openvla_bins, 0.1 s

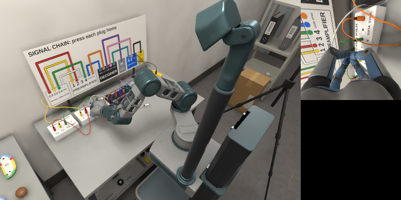R -354 38 1146, -65 -13 75, -33 94 -12, 2, tips 0 -13 155, 9 0 153, 0 8 153, -14 0 156. Base. Camera 965, 6 -72 -70

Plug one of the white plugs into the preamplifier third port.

125 132 135 128 128 128 0 128 128 128 128 128 128 128 128 128 128 128 128 128 128 128
